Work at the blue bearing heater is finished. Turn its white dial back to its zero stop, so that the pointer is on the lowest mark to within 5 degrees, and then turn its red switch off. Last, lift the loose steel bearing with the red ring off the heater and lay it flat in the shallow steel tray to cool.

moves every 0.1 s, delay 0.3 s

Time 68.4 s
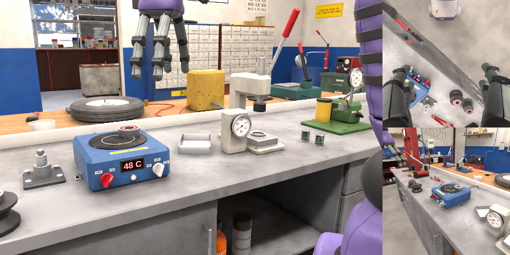C515 R488509393500600500472500404126t518426647i518574647m482574647r482426647e567462373

hold
R501505506500502501500t500506500i500494500m500494500r500506500
R502514515500505502500t500512500i500489500m500489500r500511500
R503523525499509504500t500511500i500489500m500489500r500511500
R503530532499512505500t500509499i500490499m500490499r500510499
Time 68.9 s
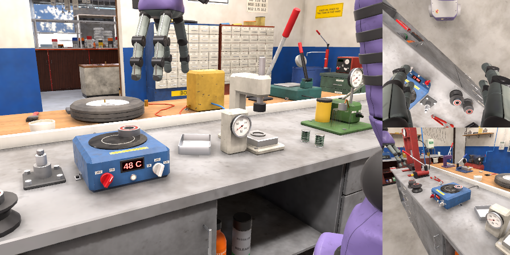C515 R488510394499600500471500404126t518428647i518572647m482572647r482428647e568462373

R503533536500513505500t500506500i500489500m500489500r500511500
R503535536500513506500t500505500i500489500m500489500r500511500
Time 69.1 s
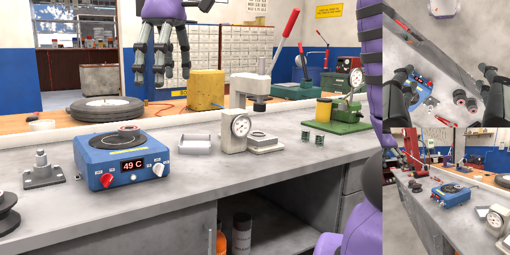C515 R488515399497600499465498406110t518437647i518563647m482563647r482437647e569461373

R503535536500513506500t500505500i500488500m500488500r500512500
R503535537500513506500t500507500i500489500m500489500r500511500
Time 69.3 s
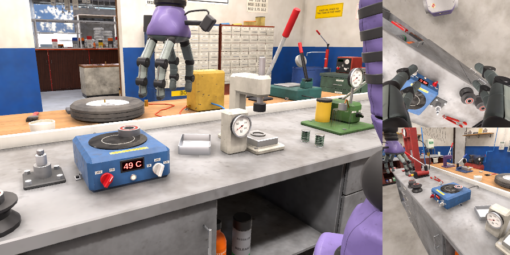C515 R489523407493600500456497411100t518442647i518557647m482557647r482443647e570461375

R501535536500513506500t500508500i500489500m500489500r500511500
R501536536500513506500t500508500i500488500m500488500r500512500
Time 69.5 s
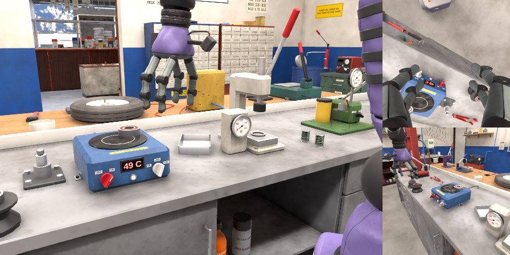C515 R490531416489599500447494416089t518445647i518550647m482550647r482450647e570462376

R501536535500513506500t500509500i500488500m500488500r500512500
R501537534500513506500t500509500i500488500m500488500r500512500
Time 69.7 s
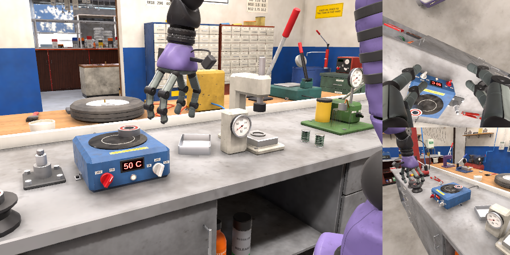C515 R490539424484599501439491421078t518450647i518543647m482543647r482457647e568462378

R499537533500513506500t500509500i500488500m500488500r500512500
R497537533500513506500t500511500i500488500m500488500r500512500
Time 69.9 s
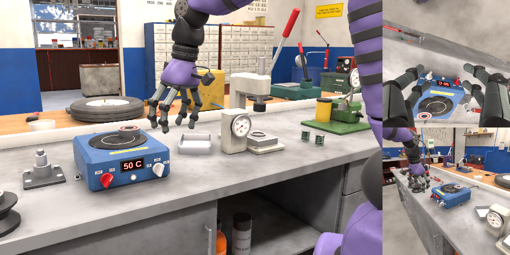C515 R490547432480598503432488428065t518455647i518536647m482536647r482464647e565463381

R496537531500512505500t500512500i500494500m500494500r500506500
R495534527500511505500t500512500i500495500m500495500r500505500
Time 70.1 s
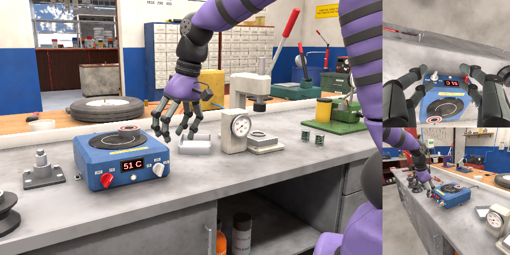C515 R490556439476597505425485435052t518461647i518529647m482529647r482471647e562464384

R494529521500510505500t500506500
R493524514500508504500t500506498i500487496m500487496r500513496
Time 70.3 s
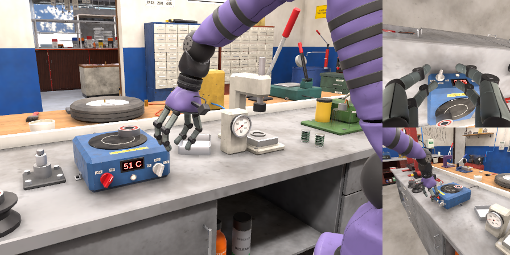C515 R489564447473596507420481443038t518469647i518523647m482523647r482477647e558467389

R495515508500505502500t500503500i500499500m500499500r500501500
R498505503t500504499i500497499m500497499r500503499
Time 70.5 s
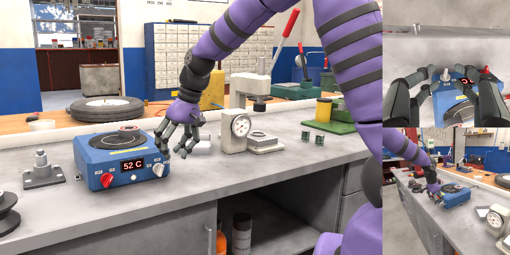C515 R487571452470595509417478449031t518475647i518521647m482521647r482479647e554469393

Rt500510497i500491496m500491496r500509496
Rt500501501i500504501m500504501r500496501
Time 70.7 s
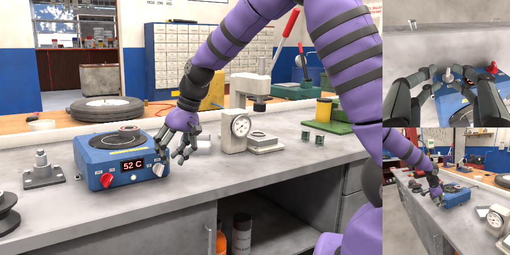C515 R486575454469595510415477453022t518477646i518515645m482515645r482485645e552471395

hold
R497504501t500496502
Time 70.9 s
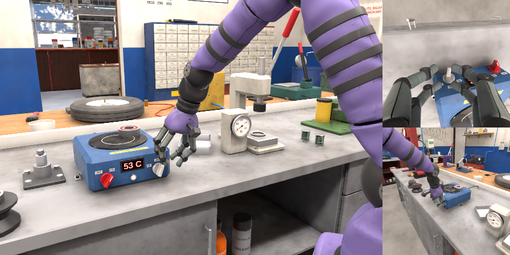C515 R486575454469594510415477453017t518481645i518514645m482514645r482486645e552471395

R493510503
R492514504501500499500
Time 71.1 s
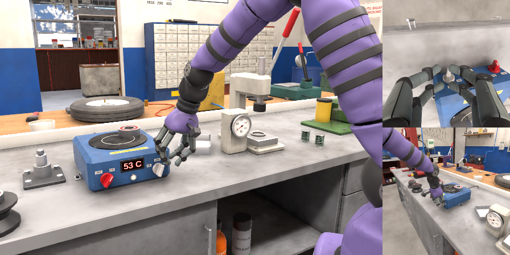C515 R486575454469594510415477453021t518481646i518517646m482517646r482483646e552471395

R493514502t500501500i500499500m500499500r500501500
R495512500t500505500i500495500m500495500r500505500
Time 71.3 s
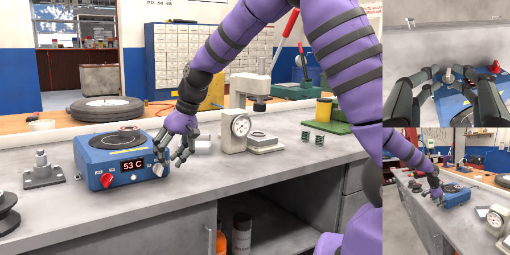C515 R484577454469594510415477453025t518479647i518520647m482520647r482480647e550472397

R496510500t500505500
R498506500t500505500i500495500m500495500r500505500
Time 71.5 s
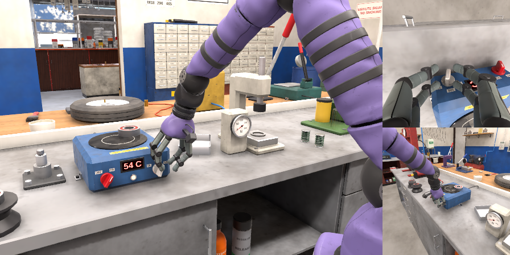C515 R483580455470595511415478453025t518480647i518520647m482520647r482480647e548473398

R499502499t500505500i500495500m500495500r500505500
Rt500505500i500495500m500495500r500505500
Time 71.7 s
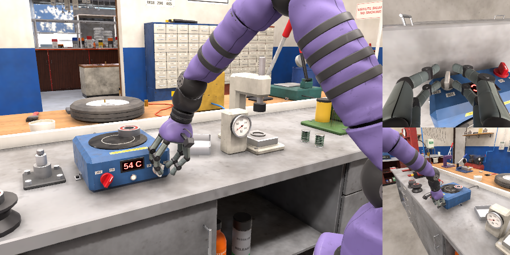C515 R482583455470595511415478453018t518483647i518517647m482517647r482483647e547475399

Rt500505500i500495500m500495500r500505500
Rt500505500i500495500m500495500r500505500
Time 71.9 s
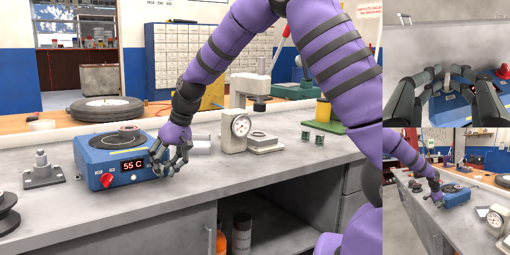C515 R482583455470595511415478453012t518486647i518514647m482514647r482486647e546475399

R501500500500500499500t500505500i500495500m500499500r500501500
R499500500502500495500t500505500i500494500m500500499r500500499
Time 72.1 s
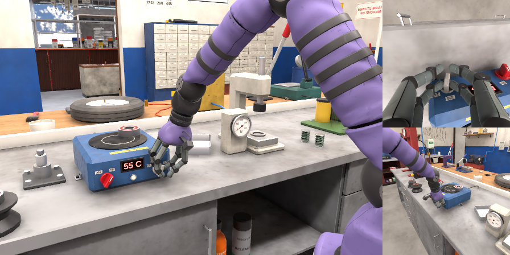C515 R481583455470595511415478453006t518489647i518511647m482512647r482488647e546475399

R497500499506500489500t500503499i500495498m500492497r500508497
R496500497509500485500t500510494i500484491m500480491r500520491
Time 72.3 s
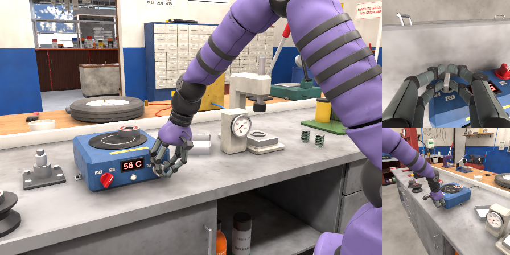C515 R482583455470595511414478453000t518493647i518508647m482512648r482488648e546475399

R496499497509500484500t500511493i500483490m500480491r500521490
R496500498509500484500t500503498i500495497m500491497r500510496
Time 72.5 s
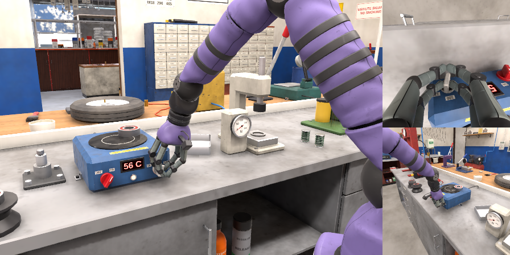C515 R481583455478596515413487452000t518494647i518507647m482512647r482488647e542476396

R496500497509500484500t500500499i500499499m500494498r500507498
R495500497509500484500
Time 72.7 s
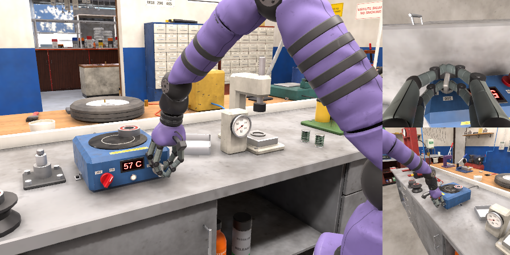C515 R481583455489597521413501452000t518495646i518505646m482510647r482489647e536478391

R495501497510500484500
R495502497510500484500
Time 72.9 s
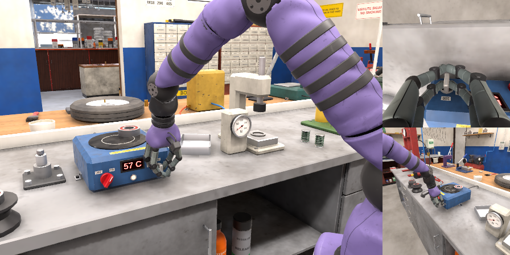C515 R480583454501596528413515452000t518494646i518506646m482510647r482488647e531481387

R495502497509500484500e472524481
R495503497509500484500
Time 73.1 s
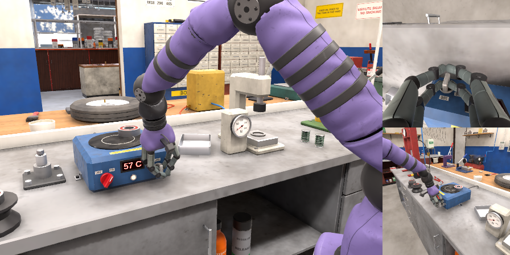C515 R480583454513593535416529454000t518493646i518506646m482509647r482487648e525484383

R495503497509499484500
R496504498509499484500
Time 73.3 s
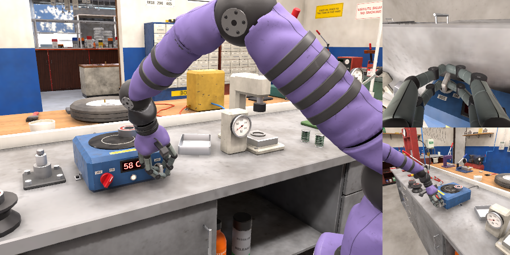C515 R480584454524588541420542457000t518493646i518506646m482509646r482486648e519489379

R497504498509500484500
R497504498509500484500t500503500i500497499
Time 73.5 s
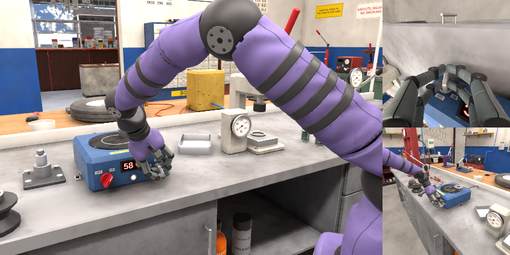C515 R479584454534581547426554460000t518493646i518506646m482509647r482487648e513495375

R497505498508500484500
R498505498508500484500
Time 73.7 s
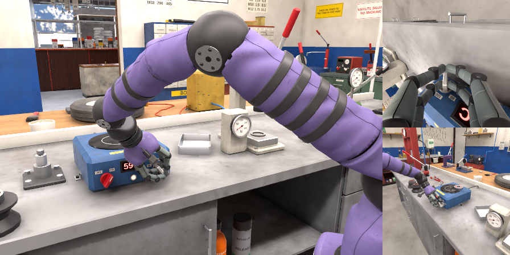C515 R479584453544573552434565464000t518493646i518506646m482509647r482487648e509502373

R498505499509500483500t500502499
R499504499507500487500
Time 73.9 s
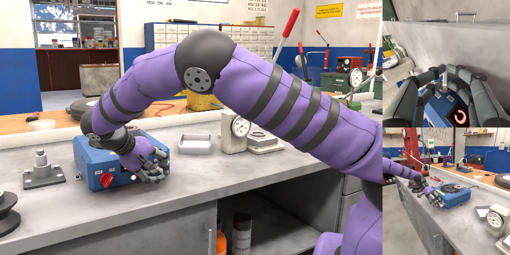C515 R478584453552564557442575468000t518494646i518507646m482509647r482487648e505508371

R499504499503500493500
R500502500501500497500t500500499i500499499m500497498r500508497
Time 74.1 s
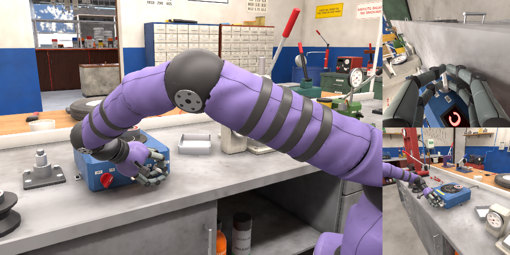C515 R478585453560552561452584474000t518494646i518507646m482510647r482487648e501516370

R501501500t500494500i500505500m500503500r500501498
R501500500t500488500i500512500m500510500r500495498
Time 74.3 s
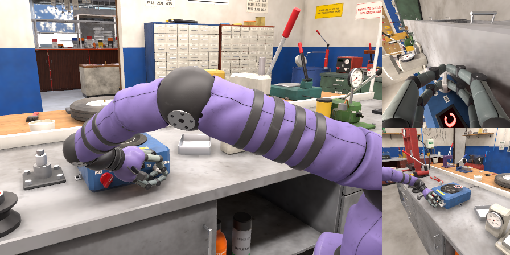C515 R478585453563547562457587477000t518494646i518507646m482509646r482487648e499520370

Rt500488501i500513501m500511500r500493499
Rr500493500
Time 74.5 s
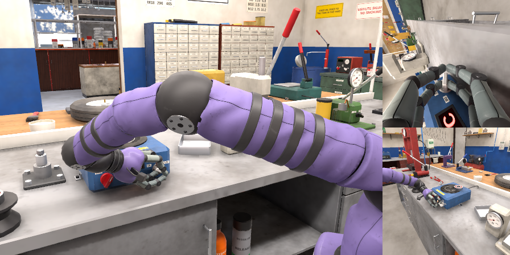C515 R478585453563546562458588477000t518492646i518508646m482509646r482486648e499520369

Rr500496500
Rr500499500
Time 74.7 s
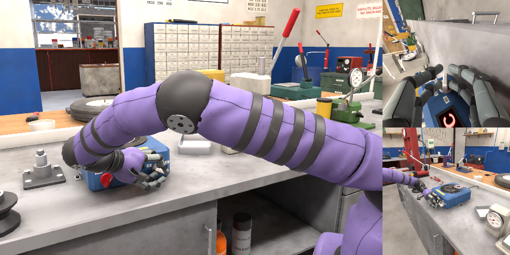C515 R478585453563546562458588477017t518483646i518516646m482516646r482483646e499520369

R498497498498500504500
R496492495495500508500
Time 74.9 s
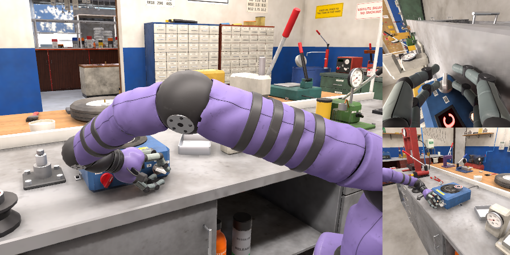C515 R478585453563546562458588477024t518480647i518520646m482520646r482479647e499520370

R494488493493500512500
R493488493492500514500
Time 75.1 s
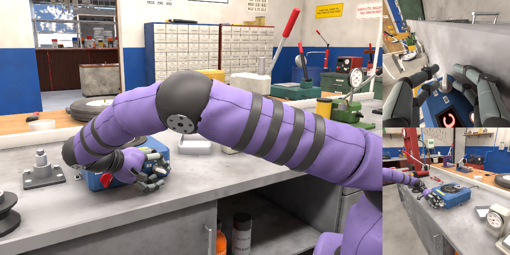C515 R478585453562549562456586476024t518480647i518520646m482520646r482479647e500518370

R493488493492500515500
R492489494491500516500
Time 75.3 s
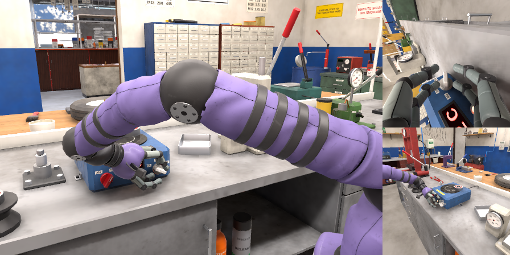C515 R476583451557557559448581471025t518480647i518520646m482520646r482479647e502513370

R491489493491500516500
R491490493491500516500
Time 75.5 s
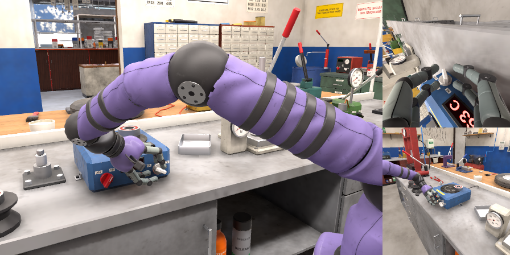C515 R474580449550567555440572467025t518480647i518520646m482520646r482479647e506506371

R491491493491500516500
R490491494491500515500
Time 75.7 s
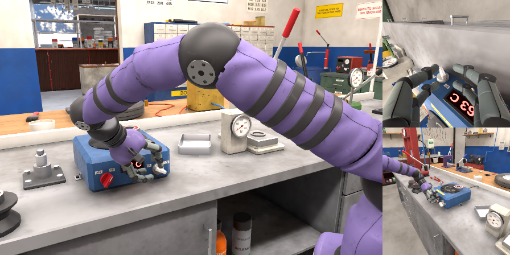C515 R472578448541576550431562462025t518480647i518520646m482520646r482479647e510500372

R489493493491500515500
R489494494491500516500
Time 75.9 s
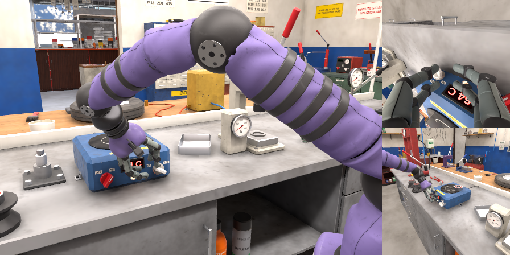C515 R470576446531584545424550458025t518480647i518520646m482520646r482479647e514494374

R489495494491500516500
R489496494491500516500
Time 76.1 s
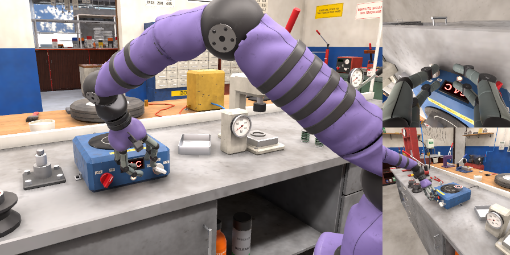C515 R467575444521590539419538456025t518480647i518520646m482520646r482479647e518490376

R488499494491500516500
R488501494491499516500
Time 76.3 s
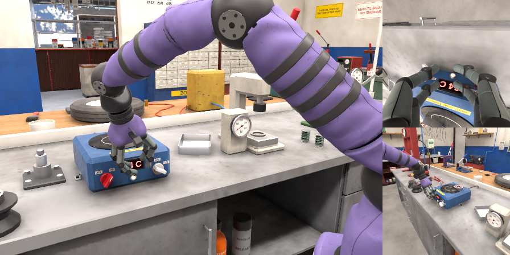C515 R464574443510594533415525453025t518480647i518520646m482520646r482479647e522486378

R488503495491499516500
R489505496491500516500
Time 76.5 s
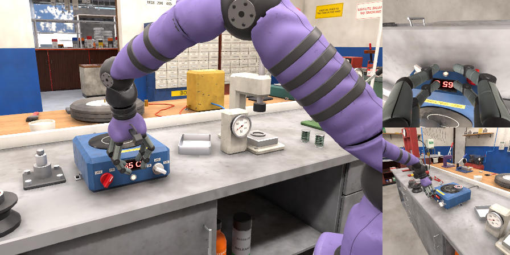C515 R461574441498596526413511452025t518480647i518520646m482520646r482479647e526483380

R490507496491500516500
R491509496491500516500
